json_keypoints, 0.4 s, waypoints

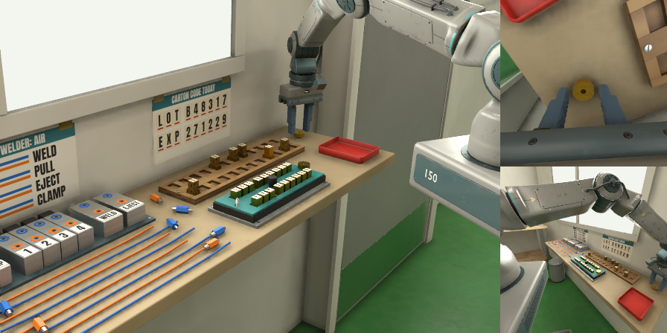R 108 -661 787, 0 0 -100, 99 13 0, 38. Base. Camera 930 763 1329, -40 -84 -37, -91 42 3
{"arm": {"points": [108.3, -660.5, 906.7, 79.4, -664.3, 786.7, 137.1, -656.9, 786.7]}, "base": [0.0, 0.0, 0.000]}

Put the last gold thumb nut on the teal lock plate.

{"arm": {"points": [108.3, -660.7, 895.5, 79.4, -664.2, 775.5, 137.2, -657.3, 775.5]}}
